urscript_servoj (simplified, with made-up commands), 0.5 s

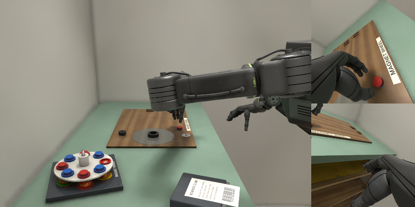R joints -10 12 -7 135 12 -71 23, 431 -147 13, 20 29 -93, 98 -5 20, 81, tips 13 -10 103, 18 89 104, 3 90 105, -11 90 102, -24 88 86. L joints 77 42 -88 104 53 -58 47, 558 104 62, -1 1 -100, -92 40 1, 34, tips 13 -16 105, 20 -63 106, 5 -63 105, -8 -34 56, -18 -33 50. Torso joints 715. Base. Camera -196 848 430, 74 -61 -27, -64 -77 -1
right: servoj([-0.1794, 0.2049, -0.1199, 2.3540, 0.2015, -1.2436, 0.3995])
right: rq_move(0)
right: set_thumb([0.013, -0.010, 0.103])
right: set_index([0.018, 0.089, 0.104])
right: set_middle([0.003, 0.090, 0.105])
right: set_ring([-0.011, 0.090, 0.102])
right: set_little([-0.024, 0.088, 0.086])
left: servoj([1.3374, 0.7390, -1.5372, 1.8099, 0.9206, -1.0115, 0.8126])
left: rq_move(149)
left: set_thumb([0.013, -0.016, 0.105])
left: set_index([0.020, -0.063, 0.106])
left: set_middle([0.005, -0.063, 0.105])
left: set_ring([-0.008, -0.034, 0.056])
left: set_little([-0.018, -0.033, 0.050])
set_torso([0.715])
set_base([0.000, 0.000, 0.0000])

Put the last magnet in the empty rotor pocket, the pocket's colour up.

right: servoj([-0.1796, 0.2052, -0.1194, 2.3540, 0.2029, -1.2431, 0.3995])
left: servoj([1.3039, 0.7017, -1.5477, 1.7717, 0.8857, -0.9729, 0.8059])
left: set_middle([0.005, -0.063, 0.106])
set_base([0.000, 0.000, -0.0001])
